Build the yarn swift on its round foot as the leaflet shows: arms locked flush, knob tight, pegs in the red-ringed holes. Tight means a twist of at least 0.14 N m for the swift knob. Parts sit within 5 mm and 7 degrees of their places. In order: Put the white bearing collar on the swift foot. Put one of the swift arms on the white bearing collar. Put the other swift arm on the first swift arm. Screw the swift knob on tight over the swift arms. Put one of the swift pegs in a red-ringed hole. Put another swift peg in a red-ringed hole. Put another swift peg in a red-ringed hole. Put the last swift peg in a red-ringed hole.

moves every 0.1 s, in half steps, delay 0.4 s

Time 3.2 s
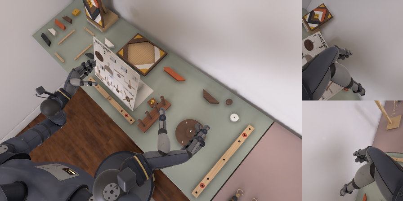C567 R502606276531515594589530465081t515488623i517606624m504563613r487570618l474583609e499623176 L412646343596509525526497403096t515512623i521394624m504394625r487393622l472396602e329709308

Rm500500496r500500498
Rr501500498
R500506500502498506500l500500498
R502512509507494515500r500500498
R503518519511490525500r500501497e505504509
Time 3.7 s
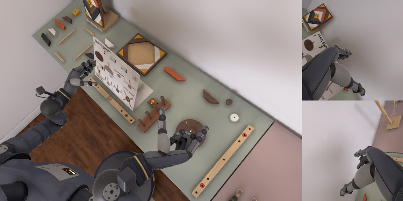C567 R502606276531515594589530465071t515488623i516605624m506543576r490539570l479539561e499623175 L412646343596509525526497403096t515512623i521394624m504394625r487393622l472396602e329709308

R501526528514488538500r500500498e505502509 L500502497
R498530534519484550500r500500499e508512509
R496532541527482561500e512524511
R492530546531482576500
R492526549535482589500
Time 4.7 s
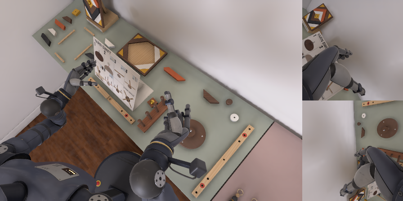C567 R499615295504492600527596507072t515488623i515606624m506544575r490540567l478539559e506639182 L412646343596509525526496403096t515512623i521394624m504394625r487393622l472396602e329709308

R577486531546502651500e504562526
R609500525544504655500e500560524
R635524518541508657500e497562527
R655552511543512659500e495568534
R666588505541516657500
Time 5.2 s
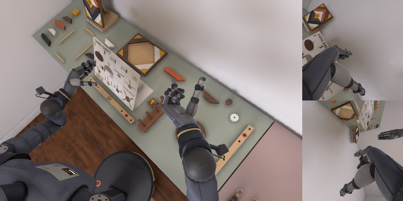C567 R511610308531470590421544542072t515488623i515606624m506544575r490540567l478539559e508657188 L412646343596509526526497403096t515512623i521394624m504394625r487393622l472396602e329709308

R667628501539520654500
R656662494538526647500
R637690487535530641500
R609712482532532631500
R578722477528536621500e477556541
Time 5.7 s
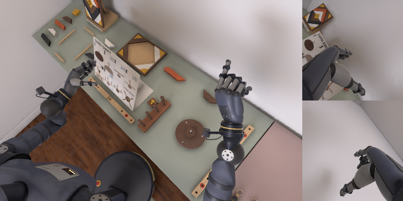C567 R554630312559513579463416541072t515488623i515606624m506544575r490540567l478539559e506674195 L412646343596509526526497403096t515512623i521394624m504394625r487393622l472396602e329709308

R547722475522538611500e478548535
R520708472516538598500e478544535
R499690472511536586500e479540534
R485664473509532572500e481532533
R476636476506528559500e484526530
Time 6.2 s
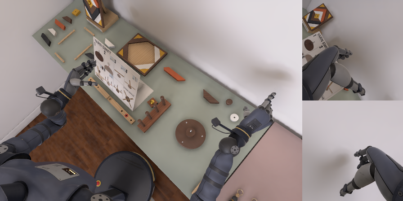C567 R580687308540554574575434508072t515488623i515606624m506544575r490540567l478539559e500690201 L412646343596509525526496403096t515512623i521394624m504394625r487393622l472396602e329709308

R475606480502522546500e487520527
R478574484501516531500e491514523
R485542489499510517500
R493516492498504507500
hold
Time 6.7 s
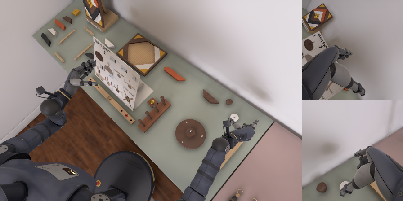C567 R576729302520568571598492480072t515488623i515606624m506544575r490540567l478539559e494698205 L412646343596509525526496403096t515512623i521394624m504394625r487393622l472396602e329709308

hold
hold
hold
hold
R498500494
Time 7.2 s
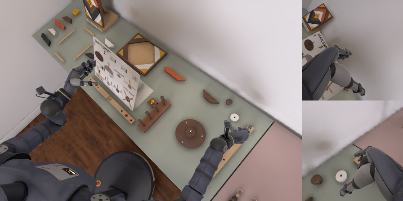C567 R575735301518570570597500475072t515488623i515606624m506544575r490540567l478539559e494699206 L412646343596509525526497403096t515512623i521394624m504394625r487393622l472396602e329709308

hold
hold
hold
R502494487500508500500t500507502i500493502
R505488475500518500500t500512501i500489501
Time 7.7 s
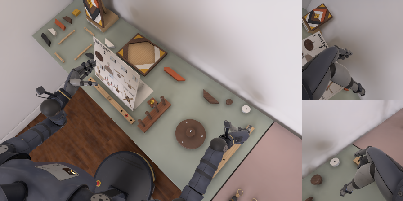C567 R575735300518570570597500475072t515488623i515606624m506544575r490540567l478539559e494699206 L412646343596509525526497403096t515512623i521394624m504394625r487393622l472396602e329709308

R507484465500526500500t500511501i500489501
R507480462500528500500t500511500i500488500
R508480467502526499500t500510500i500488500
R506486474502520499500t500512500i500489500
R503494485501510502500t500511500i500490500m500500498r500501499
Rt500501500i500498500m500500499
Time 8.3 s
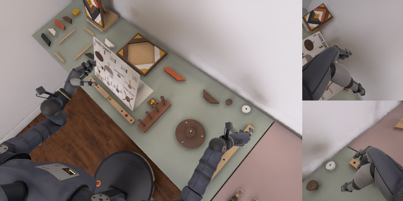C567 R576732295527570566592500462054t515499625i516594625m506544575r490540567l478539559e492701205 L412646343596509525526497403096t515512623i521394624m504394625r487393622l472396602e329709308

R500502497500502500500t500504500i500494500
Rt500500499i500502500m500500501
Rt500501500
Rt500499500 B501500500
B510500500
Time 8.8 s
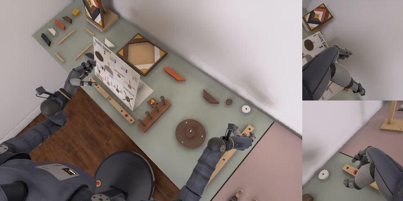C567 R578729291535569563587500451035t515512625i516580625m506544574r490540566l478539559e491702205 L412646343596509525526497403096t515512623i521394624m504394625r487393622l472396602e329709308

B524500501
B538500501
R502508506 B546500501
B545500501
B535500501
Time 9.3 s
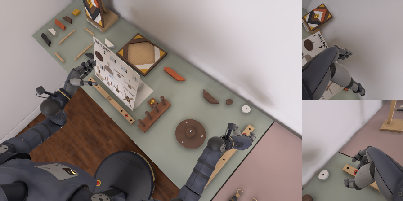C567 R579728292536569563587500451035t515512624i516581625m506544574r490540566l478539559e493702210 L413645344596509526526497403096t515512623i521394624m504394625r487393622l472396602e331709312

B520500500
hold
hold
hold
hold
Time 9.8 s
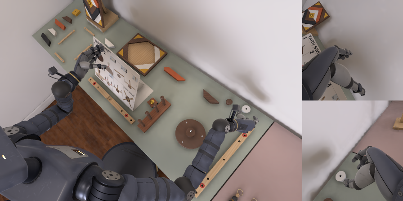C567 R587730314535570563587500451035t515512624i516581625m506544574r490540566l478539559e500702231 L421647367596509526526496404096t515512623i521394624m504394625r487393622l472396602e338709331

hold
hold
hold
hold
hold
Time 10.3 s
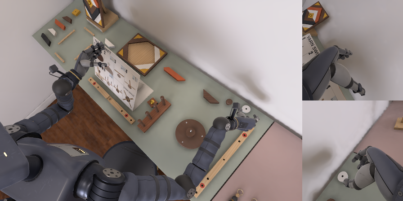C567 R587729314535569563587500451035t515512624i516581625m506544574r490540566l478539559e500702230 L421646366596509526526497404096t515512623i521394624m504394625r487393622l472396602e338709331

R501504502
R501512502
R501522502
R501528502
R501526502
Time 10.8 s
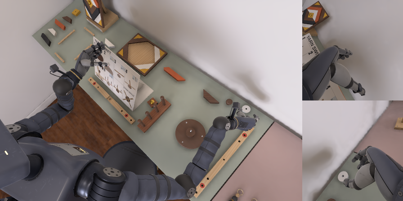C567 R587729314535569563587500451035t515512624i516581625m506544574r490540566l478539559e500702230 L421646366596509526526497404096t515512623i521394624m504394625r487393622l472396602e338709331

R501516502
hold
hold
hold
hold
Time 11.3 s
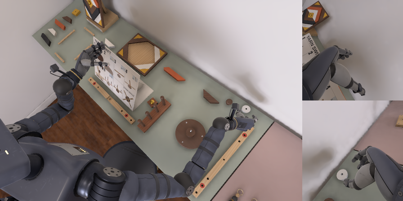C567 R587735314535569563587500451035t515512624i516581625m506544574r490540566l478539559e499704232 L421646366596509526526497404096t515512623i521394624m504394625r487393622l472396602e338709331

R501500502
hold
hold
hold
R509514516
R519532534
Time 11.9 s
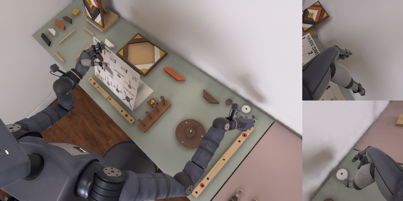C567 R587735314535569563587500451035t515512624i516581625m506544574r490540566l478539559e499704232 L421646366596509526526497404096t515512623i521394624m504394625r487393622l472396602e338709331

R522544544
R522546541497500500500
R516542531
R507534518
R501526507
